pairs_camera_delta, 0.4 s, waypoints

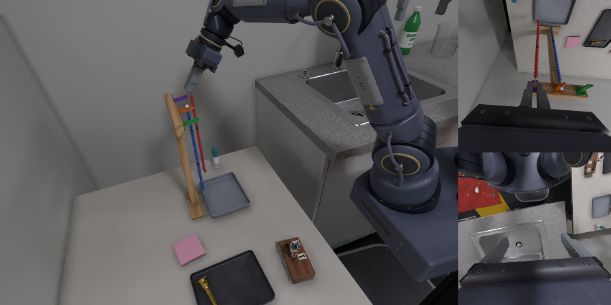R 484 -355 660, 7 77 64, -97 20 -14, 110. L -110 -181 718, -48 78 40, 34 58 -74, 8. Camera 717, -7 -77 -64

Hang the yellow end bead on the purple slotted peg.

R: position x=+0 y=+0 z=+0 rotation rx=+0.0 ry=+0.0 rz=+0.1 | L: position x=-4 y=+4 z=+3 grip=-3
